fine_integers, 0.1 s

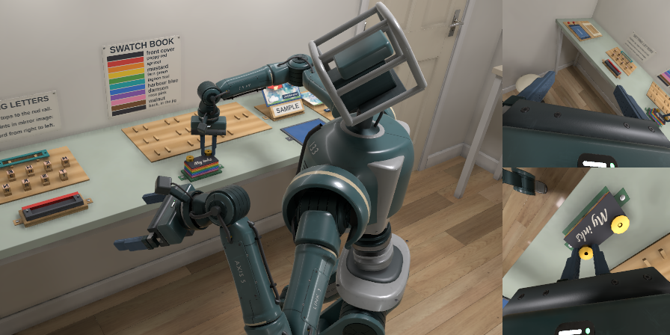R 522 -237 64, -1 -1 -100, 91 42 -1, 23. L 366 429 315, 88 0 -48, 9 -98 17, 110. Base. Camera -64 1063 934, 26 -80 -54, -93 -36 7
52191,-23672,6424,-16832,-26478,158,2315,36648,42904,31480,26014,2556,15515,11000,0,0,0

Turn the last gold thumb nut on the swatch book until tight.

52207,-23656,6235,-22473,-21934,249,1204,36689,42922,31454,26017,2558,15508,11000,15,-1,1
